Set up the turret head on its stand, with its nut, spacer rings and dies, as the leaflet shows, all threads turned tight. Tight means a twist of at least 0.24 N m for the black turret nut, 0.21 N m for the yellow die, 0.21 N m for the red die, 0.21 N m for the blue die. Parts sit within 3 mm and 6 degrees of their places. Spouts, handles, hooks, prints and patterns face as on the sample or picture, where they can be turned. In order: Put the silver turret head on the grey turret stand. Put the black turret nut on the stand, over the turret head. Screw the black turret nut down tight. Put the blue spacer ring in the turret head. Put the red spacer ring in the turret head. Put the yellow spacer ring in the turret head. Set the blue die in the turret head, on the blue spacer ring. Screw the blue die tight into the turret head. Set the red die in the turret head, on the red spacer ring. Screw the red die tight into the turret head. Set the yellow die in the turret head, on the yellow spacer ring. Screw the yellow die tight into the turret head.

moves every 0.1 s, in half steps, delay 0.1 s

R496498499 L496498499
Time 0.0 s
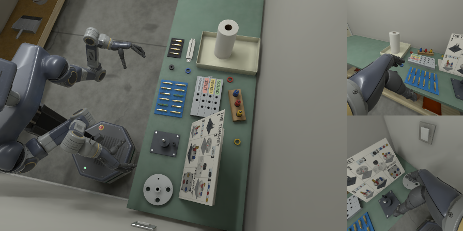C569 R435739298553574541538522410096t515488623i521606624m504606625r487607622l472604602e370755343 L429755424542573447413517454096t515512623i521394624m504394625r487393622l472396602e360796433

R494492506501500498500e492492512
R488480517499498496500e483478524
R478462533502492488500e474476533
R469446548503488480500e474486527
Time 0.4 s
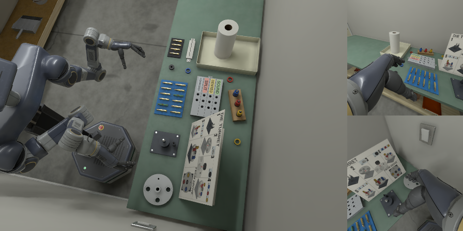C569 R433736301555572542540522411096t515488623i521606624m504606625r487607622l472604602e368753346 L429755424542573447413516454096t515512623i521394624m504394625r487393622l472396602e360796433

R463434557503486473500e473496524
R460430562505484472500e473496524
R459428564507482473500e470484526 L499498497
R458428562508482471500e465484528
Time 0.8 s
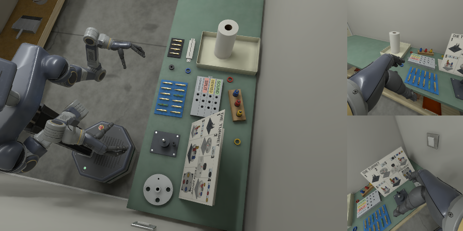C569 R425721315562559551554515417096t515488623i521606624m504606625r487607622l472604602e362750352 L429755424542573447413517454096t515512623i521394624m504394625r487393622l472396602e360796433

R449430557508482471500
R441430549510482472500
R431438527511482474500e488478511
R421452503512484477500e517482493
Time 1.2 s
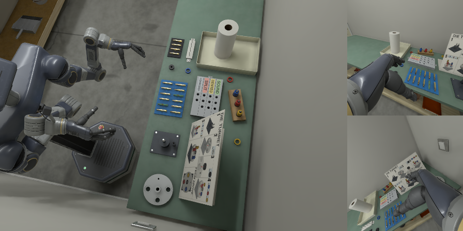C569 R414704328566541563567507426096t515488623i521606624m504606625r487607622l472604602e355746358 L429755424542573447413517454096t515512623i521394624m504394625r487393622l472396602e360796433

R429470484511488480500e531484483
R449488476506490487500e525482489
R470496481504494493500e510482495
Re500492500
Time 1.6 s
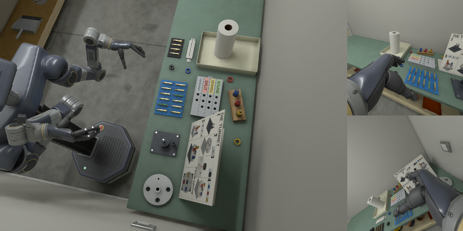C569 R401699325564528571573503432096t515488623i521606624m504606625r487607622l472604602e359742356 L429755424542573447413517454096t515512623i521394624m504394625r487393622l472396602e361796433

hold
R497500497
hold
B504503502
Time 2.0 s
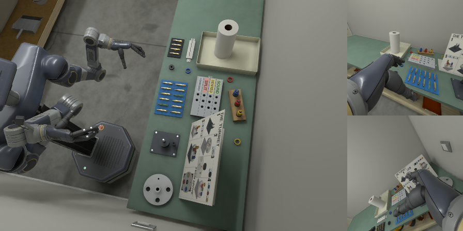C569 R400698325564528571574503433096t515488623i521606624m504606625r487607622l472604602e359741356 L429755424542573447413517454096t515512623i521394624m504394625r487393622l472396602e360796433

B514510506
B526520511
B535528516
B540533518
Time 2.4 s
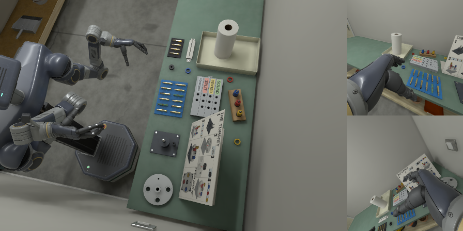C569 R408698329563527573575503434096t515488623i521606624m504606625r487607622l472604602e366741359 L435754430544573448414517452096t515512623i521394624m504394625r487393622l472396602e366796437

B541533518
B536528516
B526520512
B514511506
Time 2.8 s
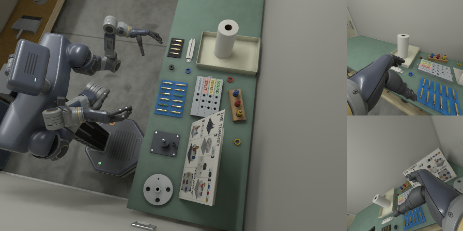C569 R433699345558529576579504438096t515488623i521606624m504606625r487607622l472604602e386741371 L453756446546573450416516447096t515512623i521394624m504394625r487393622l472396602e381796448

hold
hold
hold
hold
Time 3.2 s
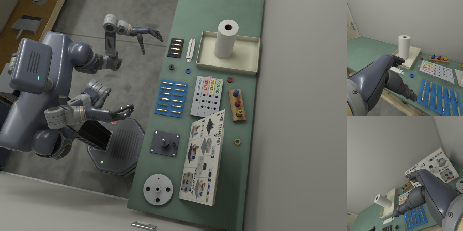C569 R432698345558527577579503439096t515488623i521606624m504606625r487607622l472604602e390740373 L453754447547573451417517447096t515512623i521394624m504394625r487393622l472396602e384796451

hold
hold
hold
hold
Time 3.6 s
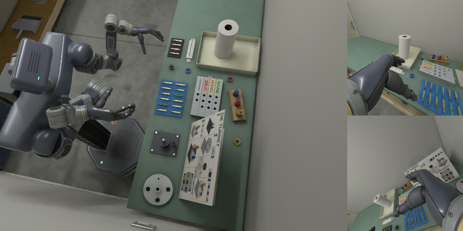C569 R434699346558528576579503439096t515488623i521606624m504606625r487607622l472604602e389741373 L454755448546573450417516447096t515512623i521394624m504394625r487393622l472396602e384796451

hold
hold
hold
Li501500500r500508501l500501501
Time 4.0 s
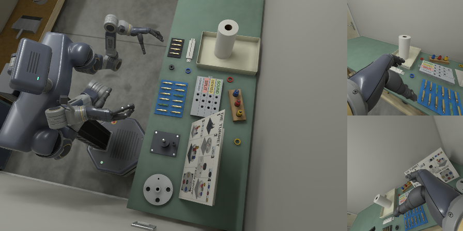C569 R433698345558528576579503439096t515488623i521606624m504606625r487607622l472604602e389741373 L454755447547573450417517447096t515512623i521394624m504394625r487393622l472396602e384796451

Li502500500m501500500r500538496l502520507
Li502500500m502500500r502563471l505552498
Lr502552451l507562471
Lr502525452l505540452
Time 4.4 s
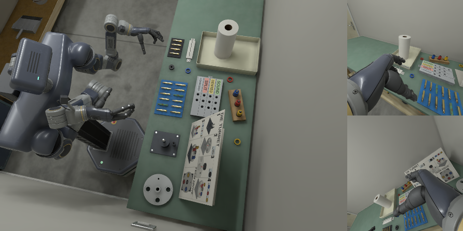C569 R433698345558528576579503439096t515488623i521606624m504606625r487607622l472604602e389741373 L454755447546573450417517447096t515512623i523395624m505394625r488448605l475436607e384796451

Lr501504474l502512464
Ll500499483
Lr500500498
R504496495 Lt500492501i500511501m500508500r500500498l500500497
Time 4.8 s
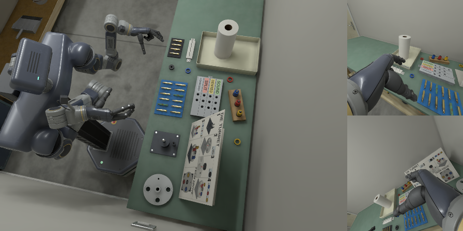C569 R433698346558528576579503439096t515488623i521606624m504606625r487607622l472604602e389741373 L454755447546573450417517447096t515512623i523394624m506394625r490460568l478461562e384796451

R513488492497502497500e502496501 Lt500488501i500515501m500512500
R528480486492508493500e492496506 Lt500488501i501513500m500512500
R541472485485514488500e480496510 Lt500488500i501511500m500512500
R549466481479518487500e492504506 Lt500487500i500512500m500512500
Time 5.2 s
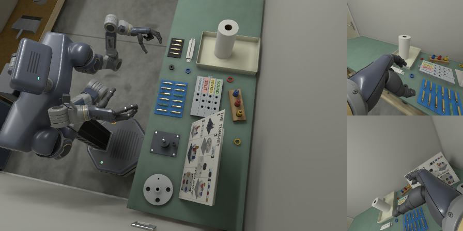C569 R439695343562529573576498436096t515488623i521606624m504606625r487607622l472604602e389740374 L454755447546573450417517447077t515500624i524410625m506406625r490460566l478461560e384796451

R553464480476520483500e518520489 Lt500488500i500512500m500512500
R556464477475522481500e532532479 Lt500490500i500505500m500511500
R558464478477522481500 Lt500496500i500503500m500505500
R556462477477522481500 L499494491t500497500m500503500
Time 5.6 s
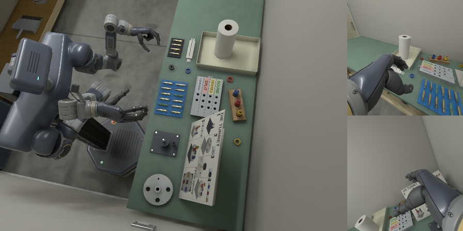C569 R452688339576533556564476427096t515488623i521606624m504606625r487607622l472604602e392742372 L454755447546573450417517447049t515486624i524422625m506421625r490460566l478461560e384796451

R556462479477522481500 L497486478502502501500i500502500m500502500
R555462476477522481500 L498486455503508503500t501490499i499506499m500506499r500500498l501499498
R553462469477522481500 L499496428505514504500t500498500i500502500m500502500r500499500l501500500
R545464461477520481500 L499506409509518505500t500501500i500499500m501499500r500500501e512492508
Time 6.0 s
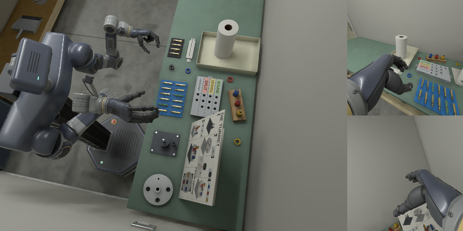C569 R466679334588530537547454425096t515488623i521606624m504606625r487607622l472604602e400748365 L454753440543575450415516450039t516480624i523426625m506426625r490460565l479461559e386794452

R534466450477520481500 L501514399510520508500e508488513
R511470443477522481500 L501518397510522508500i500498500m500498500e519490506
R487476439477522481500 L501520397509522505500e533494496
R466486438477520481500 L500520396509522505500e542492493
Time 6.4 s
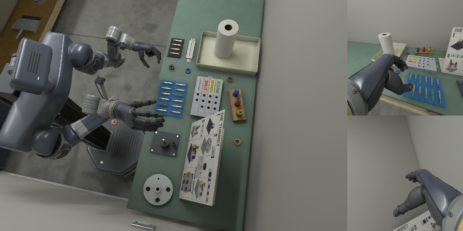C569 R472672322596522517528435429096t515488623i521606624m504606625r487607622l472604602e408751357 L455757418531581450407515466045t515483624i524424625m506423625r490460566l479461560e390792454

R453496440477520481500 L500520396511520506500e551488492
R445504445477522481500 L501522397511520506500e556486490
R440508452476522483500 L500522396511522504500e560484485
R440508454476520483500 L499522398511522504500e566480480
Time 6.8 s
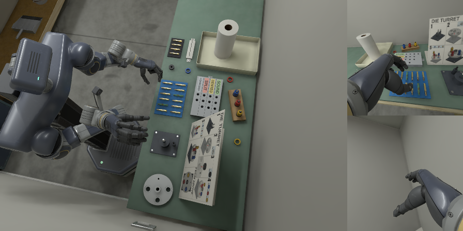C569 R463671308599510498507421439096t515488623i521606624m504606625r487607622l472604602e411760349 L455762395519586453402512482045t515483624i523423625m506423625r490460566l479461560e401789453

R440508454475520481500 L501522397509520503500e569478473
R438510451477520481500 L501522397510520501500
R438510451476520483500 L500520396512522502500
R438508453476522483500 L500520396512522502500
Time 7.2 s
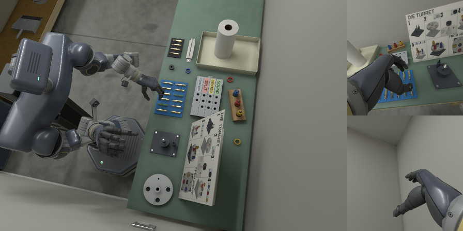C569 R450673298598494482487411456096t515488623i521606624m504606625r487607622l472604602e411773338 L456768373510590458401511499045t515483624i523423625m506423625r490460566l479461560e417784447

R440508452477522481500 L500522396510520501500e559474446
R440510452477520481500 L500522396510520501500e553472444
R440510452477520481500 L501522397511520499500e547474436
R440510452477520481500 L501522397511520499500e542476432
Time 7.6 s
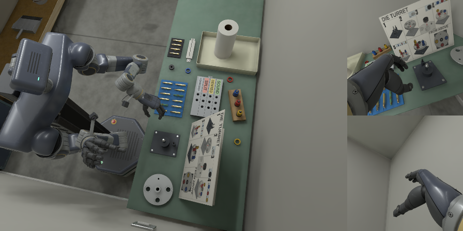C569 R437674287592476469468408477096t515488623i521606624m504606625r487607622l472604602e407785324 L456773350502594465402508516045t515483624i523423625m506423625r490460566l479461560e431778434

R440510452477520481500 L500524396511522499500e537474430
R442508455476520483500 L500522396511522499500e531472428
R445508458478520484500 L499522398511520498500e522476423
R454508463482516485500 L501522399511520498500e513484420
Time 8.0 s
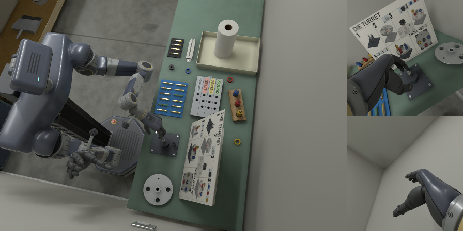C569 R424676276582458461454411499096t515488623i521606624m504606625r487607622l472604602e396796306 L456779327497597475406506533045t515483624i523423625m506423625r490460566l479461560e439772418

R463506472489510490500 L501522399510520497500e508482420
R476502483494506494500 L501522399510520497500e506476422
L502524401510522497500e501472422
L502522401510522497500e496470420
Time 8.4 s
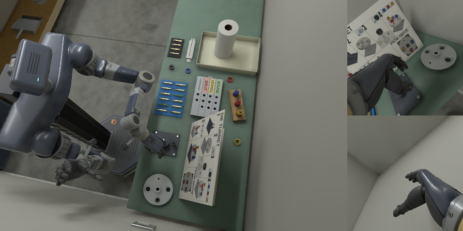C569 R417677270576450459449415509096t515488623i521606624m504606625r487607622l472604602e385801298 L457784304496599484412504548045t515483624i523423625m506423625r490460566l479461560e442767400

L500522401510520497500e489468416
L501524399510520495500e480468415
L500526401508520494500e472468414
L500530407508520494500e465470418
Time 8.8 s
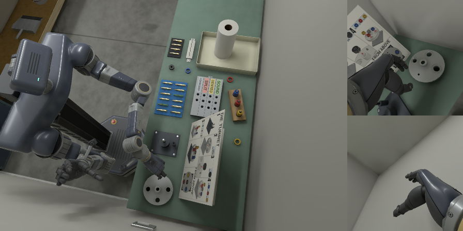C569 R417677270576450459449415509096t515488623i521606624m504606625r487607622l472604602e385801297 L457790282497600494421501562045t515483624i523423625m506423625r490460566l479461560e440759381

L501534416508518494500
L502532437506514496500
L502526465501510496500
L503518486
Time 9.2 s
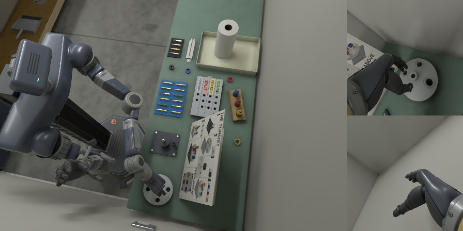C569 R417677270576450459449415509096t515488623i521606624m504606625r487607622l472604602e385801298 L457797265500600501429499571045t515483624i523423625m506423625r490460566l479461560e431753363

L501508498
hold
L499500504500500500500
hold
hold
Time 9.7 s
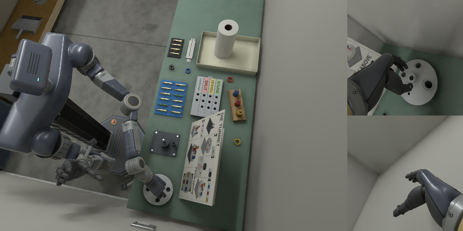C569 R417677270576450459449415509096t515488623i521606624m504606625r487607622l472604602e385801298 L458799264500600500430500572045t515483624i523423625m506423625r490460566l479461560e429753361

hold
hold
R496496507 L498496506
hold
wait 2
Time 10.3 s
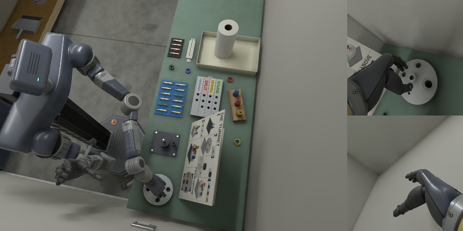C569 R417676271576450459449415509096t515488623i521606624m504606625r487607622l472604602e386801298 L458799264500600500430500572045t515483624i523423625m506423625r490460566l479461560e429754361

L497514503t500497500i500503500m500503500
L497530503t500493499m500503499r500500499l500500499
L499534502t500498500m500502500r500499500l500499500
L499530502t500492499i500504499m500504499r500500499l500500499
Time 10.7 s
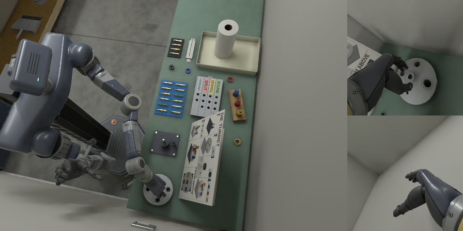C569 R417676271576450459449415509096t515488623i521606624m504606625r487607622l472604602e386801298 L457802264500600500430500572040t515480624i523426625m506425625r490460566l479461560e429755361

L497526503t500499500i500503500m500502500r500500501l500500501
L497518501t500497500i500504500m500504500
Lt500498501m500503501
L497500503500498500500i500504501m500504501
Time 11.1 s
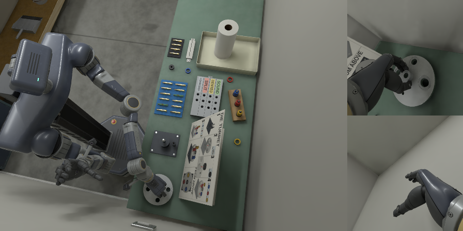C569 R417676271576450459449415509096t515488623i521606624m504606625r487607622l472604602e386801298 L458808264500600500430500572032t515476624i523429625m506428625r490460566l479461560e427758361

L497498503500500500500t500497500i500504500m500504500
Lt500495500i500499500m500505500
Lt500498500m501500500
L499500504500498500500t501484496i499510498m500508497r500500498l500500498
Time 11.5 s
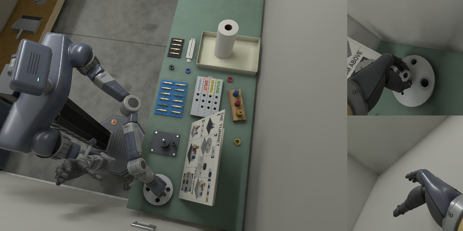C569 R417676271576450459449415509096t515488623i521606624m504606625r487607622l472604602e386801298 L458808264500600500430500572027t515474625i524431626m506432626r490460567l479461560e427758361

Lt503470488i498518495m499515493r500500497l501500497
L499500502498502499500t503470488r500500497
Lt503469487i498517494m500516493r500500497l501499497
Lt504467486i498518494m500516493r500500497
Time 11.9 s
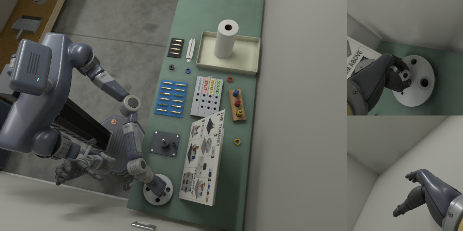C569 R417676271576450459449415509096t515488623i521606624m504606625r487607622l472604602e386801298 L457809264500600500430500572024t515472624i524433625m505433625r490460564l479461558e427758361

L499498502500500500500t504465485i497519494m500517493r500500497l500500498
Lt504463483i496520493m499518492r500500497l500500498
L497496501t504462482i496521493m500519492l500500498
L497488503t505461481r500499497l500499498
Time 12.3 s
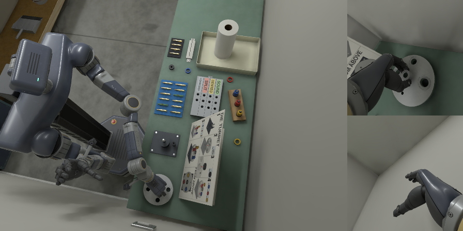C569 R417676271576450459449415509096t515488623i521606624m504606625r487607622l472604602e386801298 L458809264500600500431500572023t515471624i524433625m505433625r490460560l479460555e428758361

L498476506500502500500i497522492l500499498
L499466508500508500500m499520491r500499498l500499498
L500456513498516499500
L500448523498524499500r499499499l500499499e529490531
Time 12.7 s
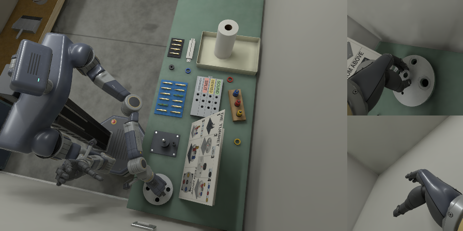C569 R417677270576450459449415509096t515488623i521606624m504606625r487607622l472604602e386801298 L458806265500600501432499574023t515471624i523433625m507433625r490459558l478459552e429757363

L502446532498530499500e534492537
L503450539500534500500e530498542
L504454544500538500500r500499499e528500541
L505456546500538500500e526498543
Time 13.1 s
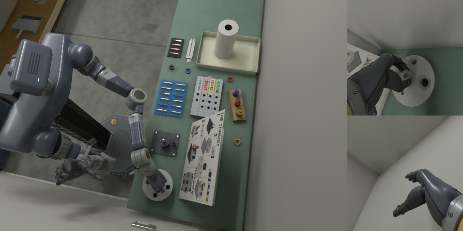C569 R417676271576450459449415509096t515488623i521606624m504606625r487607622l472604602e386801298 L458797271500600500450500587023t515471624i523433625m506433625r490458557l478458551e435757371

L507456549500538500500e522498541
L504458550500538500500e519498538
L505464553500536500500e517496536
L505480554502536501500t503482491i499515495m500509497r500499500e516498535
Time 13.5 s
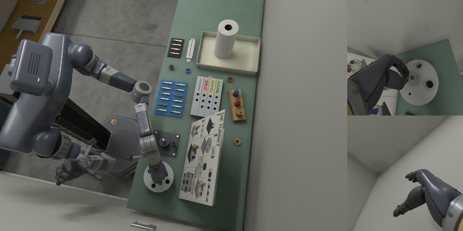C569 R417676271576450459449415509096t515488623i521606624m504606625r487607622l472604602e386801297 L460787281501600499477501597000t517450616i522443622m506447620r490458556l478458551e441757381

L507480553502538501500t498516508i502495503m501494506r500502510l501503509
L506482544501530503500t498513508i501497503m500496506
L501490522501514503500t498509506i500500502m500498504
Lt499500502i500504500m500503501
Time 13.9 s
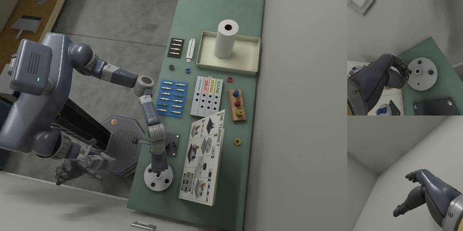C569 R417676271576450459449415509096t515488623i521606624m504606625r487607622l472604602e386801297 L462782291500600499503501600001t516458622i523441625m507444624r490460564l479461558e443756388

Lt500496501i500506500m500505500
L497498501500500500500t500499500i500503500m500499500
L497496497500498500500t500512500i500491500m500488500
L493492489500494500500t500521499i500480500m500480499
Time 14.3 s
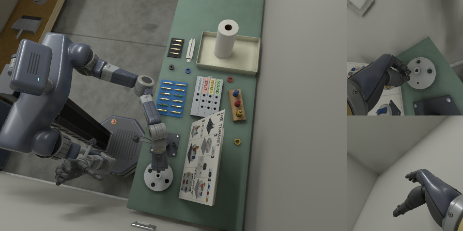C569 R417676271576450459449415509096t515488623i521606624m504606625r487607622l472604602e386801298 L461782292500600500505500600000t515458625i523445626m506447626r490460566l479461560e444756387

L489512477500486500500t500522500i500482500m500480500
L484540465501476498500i500487500
L483560463501470498500t500507500
L486564468498470499500
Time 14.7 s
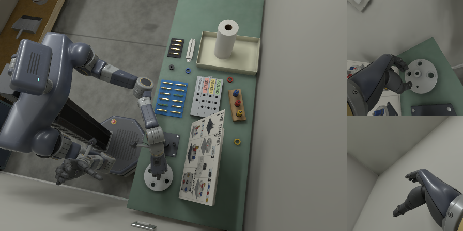C569 R417676271576450459449415509096t515488623i521606624m504606625r487607622l472604602e386801298 L460786287500600500494500600041t515481625i523426626m507425625r490460566l479461560e442757384

L490552480498476499500
L496536492498486499500
L498520499500494500500
hold
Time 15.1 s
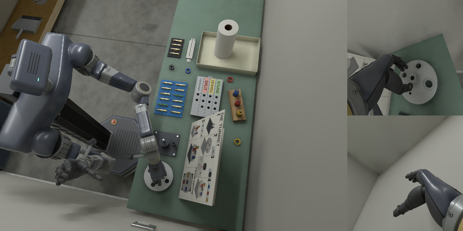C569 R417676271576450459449415509096t515488623i521606624m504606625r487607622l472604602e386801298 L458798281500600500477500597045t515483625i524423626m507423625r490460566l479461560e439763382

hold
L497514503t500497500i500503500m500502500
L499530504t500495499i500503499l500500499
L499534504t501489498i500506499m500505499r500500498l500500498e496512505
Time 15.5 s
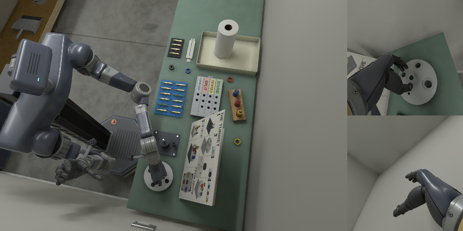C569 R417676271576450459449415509096t515488623i521606624m504606625r487607622l472604602e386801298 L458800281500600500476500597044t515483625i524424626m507424625r490460566l479461560e438763382

L499532502t500496500i500503500m500502500r500501500l500500499e498508506
L499526502t501485497i499508499m499508498r500500499l500500499
L497516503t499499501i500504500m500504500r500500501l500500501
L497506501499498497500t499504501i500504501m500504501
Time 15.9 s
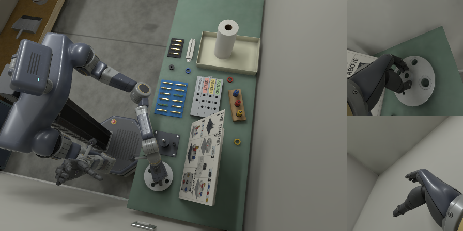C569 R417676271576450459449415509096t515488623i521606624m504606625r487607622l472604602e386801297 L458807281500600500476500597029t516473623i523430625m506429625r490460565l478461559e438766382

Lt500496500i500502500m500501500
Lt502478493i499510497m500509496r500499498l501499498
Lt504463485i498517494m499516493r500500497
Lt505462482i498519493m499517492r500500497l501499497
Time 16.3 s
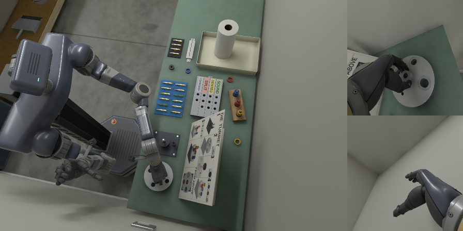C569 R417676271576450459449415509096t515488623i521606624m504606625r487607622l472604602e386801297 L458809281500600500475500597026t515473624i523433625m506432624r490460565l479461559e437767383

Lt505461482i497521493m499519492r500500497l501500498
Lr500500497l500500498
Lr500500497l500500498
L499498502500502500500i497521492r500500497l500500498
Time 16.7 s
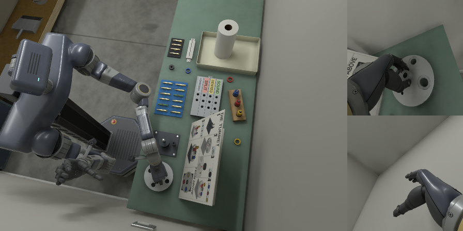C569 R417676271576450459449415509096t515488623i521606624m504606625r487607622l472604602e386801297 L458809281501600500475500597023t515471624i524433625m505433624r490460561l479460556e437767383

hold
Lr500499497l500499498
hold
hold
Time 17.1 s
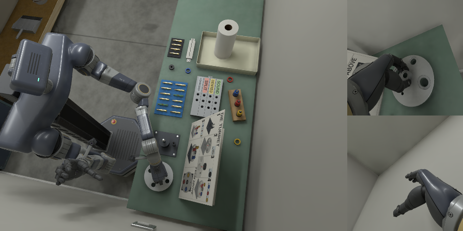C569 R417676271576450459449415509096t515488623i521606624m504606625r487607622l472604602e386801297 L458809281500600500476500597023t515471624i523434625m505433624r490459558l479460553e437767383

L497492503r500499499l500499498
L497486503
L497478501
L497468501t504461481r499499499
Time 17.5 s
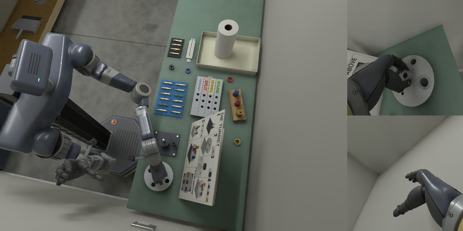C569 R417677270576450459449415509096t515488623i521606624m504606625r487607622l472604602e386801297 L458808281500600501476499597023t515471624i523434625m505433624r490458556l478458551e437766383

L497468501
L499470502
hold
L497488501
